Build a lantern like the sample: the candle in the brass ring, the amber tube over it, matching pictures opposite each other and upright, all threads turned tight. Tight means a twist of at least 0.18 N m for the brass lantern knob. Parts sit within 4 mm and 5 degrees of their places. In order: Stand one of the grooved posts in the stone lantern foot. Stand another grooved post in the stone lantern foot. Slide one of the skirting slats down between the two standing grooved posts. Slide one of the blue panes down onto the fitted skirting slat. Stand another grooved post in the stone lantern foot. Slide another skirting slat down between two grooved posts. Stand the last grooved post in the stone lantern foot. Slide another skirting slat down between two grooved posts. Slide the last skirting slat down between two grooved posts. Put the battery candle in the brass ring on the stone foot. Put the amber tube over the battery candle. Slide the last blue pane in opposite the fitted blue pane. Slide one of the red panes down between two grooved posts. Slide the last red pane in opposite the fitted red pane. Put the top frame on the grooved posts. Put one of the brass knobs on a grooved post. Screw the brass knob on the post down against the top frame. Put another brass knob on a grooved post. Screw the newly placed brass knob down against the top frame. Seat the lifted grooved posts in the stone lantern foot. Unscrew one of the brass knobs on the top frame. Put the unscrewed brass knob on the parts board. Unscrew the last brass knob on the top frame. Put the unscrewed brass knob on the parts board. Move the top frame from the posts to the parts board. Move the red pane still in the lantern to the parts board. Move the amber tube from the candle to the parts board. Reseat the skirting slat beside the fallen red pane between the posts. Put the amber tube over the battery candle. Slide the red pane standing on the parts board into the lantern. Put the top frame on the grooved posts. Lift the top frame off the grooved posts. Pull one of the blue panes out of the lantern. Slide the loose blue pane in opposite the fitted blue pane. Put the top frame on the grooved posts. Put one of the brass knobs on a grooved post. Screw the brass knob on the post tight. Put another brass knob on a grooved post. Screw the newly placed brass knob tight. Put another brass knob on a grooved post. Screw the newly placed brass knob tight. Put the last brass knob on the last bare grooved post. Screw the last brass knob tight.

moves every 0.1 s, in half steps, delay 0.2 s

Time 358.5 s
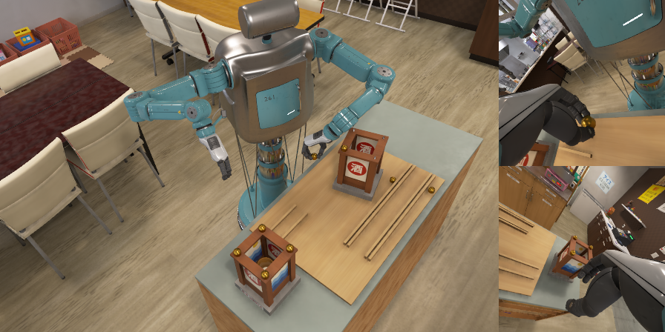C547 R454738470500600500541500409046t515516624i521577625m505577625e380705525 L541769512500600499599500484016t515472624i523439625m506443625e607723558

L588464556503524499500e545480556
L589464557503522499500e540480557
L589466557502522501500e539482560
L588466556500522500500e534482561
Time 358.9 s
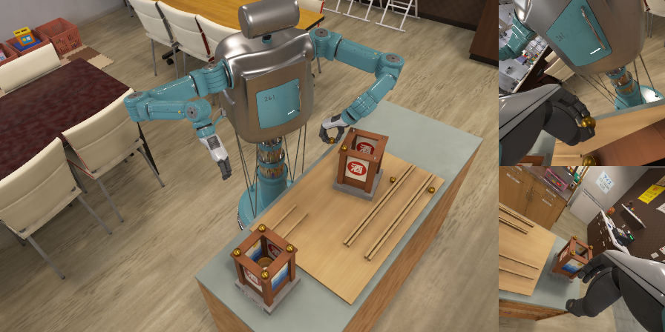C547 R454738470500600500541500409046t515516624i521577625m505577625e380704525 L559761523500600499595500468016t515472624i523439625m506443625e618717570

L583474552501520498500e527486556
L572488546501518498500e520492549
L548514530502512501500e511504532
L525532514502506501500e504512517
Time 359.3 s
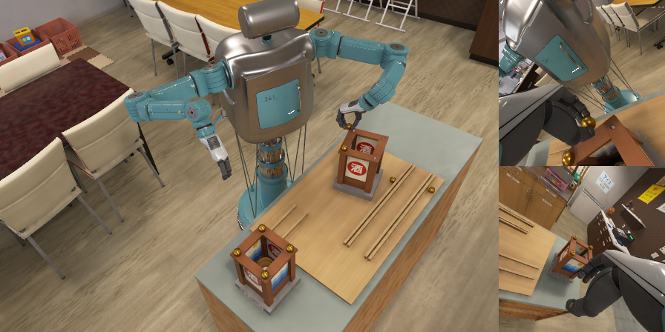C547 R454738470500600500541500409046t515516624i521577625m505577625e380705525 L577755535500600498589499455016t515472624i523439625m506443625e626714583

L510528506e502510507
hold
L500500500
hold
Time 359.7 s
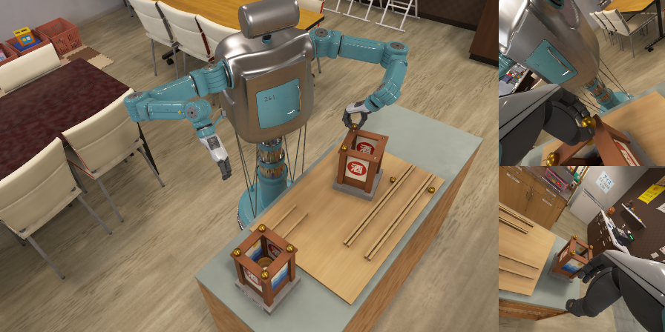C547 R454738470500600500541500409046t515516624i521577625m505577625e380704525 L582760538499600499587500451016t515472624i523439625m506443625e627715588

hold
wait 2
L498504499
L498508499
L500512500
